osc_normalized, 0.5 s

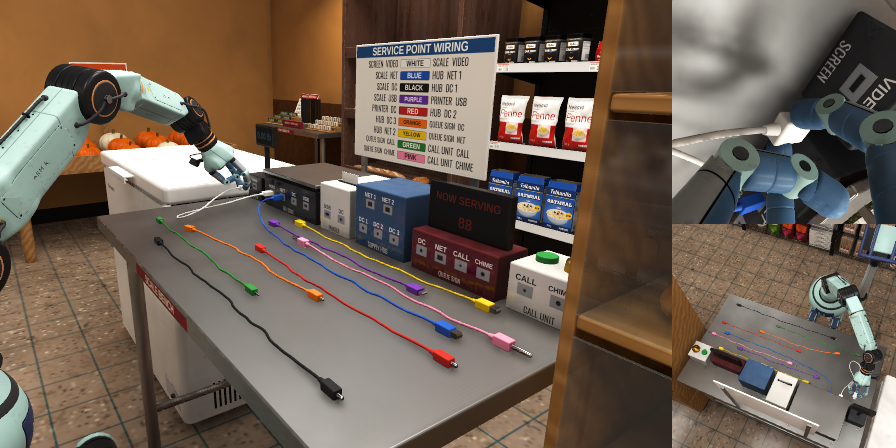R 642 349 855, 58 -1 -82, 82 -1 58, 24, tips 0 28 103, 15 4 144, -16 5 144. Base. Camera 40 -943 1153, 56 78 -28, 81 -59 1

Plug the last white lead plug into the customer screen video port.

[0.022, 0.034, -0.011, 0.004, -0.010, 0.011, 0.87, 0.000, 0.000, 0.000, 0.000, 0.000, 0.000, 0.000, 0.000, 0.000, 0.000, 0.000, 0.000]
